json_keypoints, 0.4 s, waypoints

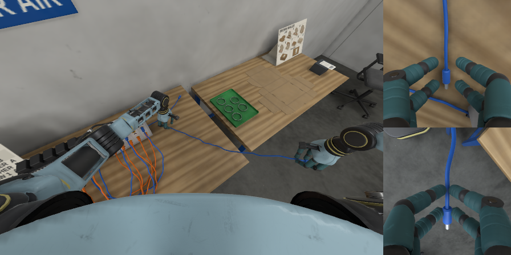R 273 -461 1052, 0 0 -100, 97 -22 0, 2, tips 19 -9 130, 19 10 130, -19 12 131, -19 -12 131. L 543 151 898, 0 0 -100, -91 41 0, 22, tips 19 19 131, 19 -19 131, -19 -19 131, -19 19 131. Base. Head 0 60. Camera 120 -1 1576, 51 0 -86, 0 -100 0
{"right": {"points": [272.5, -460.0, 1172.0, 261.6, -458.1, 1052.0, 283.4, -463.1, 1052.0], "thumb": [19.0, -8.5, 130.0], "index": [18.6, 10.0, 130.2], "middle": [-18.6, 12.4, 130.7], "ring": [-18.6, -12.1, 130.9]}, "left": {"points": [543.3, 151.0, 1018.3, 523.7, 159.7, 898.3, 561.9, 142.4, 898.2], "thumb": [18.7, 18.8, 131.1], "index": [18.6, -19.3, 130.9], "middle": [-18.6, -18.8, 130.9], "ring": [-18.6, 19.4, 130.5]}, "base": [0.0, 0.0, 0.000], "head": [0.002, 1.039]}

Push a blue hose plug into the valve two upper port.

{"right": {"points": [272.7, -460.2, 1171.9, 262.9, -458.6, 1051.9, 282.4, -463.0, 1051.9], "thumb": [19.0, 5.2, 123.2], "index": [18.6, -10.9, 119.3], "middle": [-18.6, -11.3, 118.7], "ring": [-18.6, 11.6, 118.9]}, "left": {"points": [544.6, 152.3, 1018.6, 525.2, 161.2, 898.6, 563.7, 143.7, 898.5], "index": [18.6, -19.9, 130.8], "middle": [-18.6, -19.6, 130.7], "ring": [-18.6, 19.9, 130.6]}, "base": [0.0, 0.1, 0.000]}
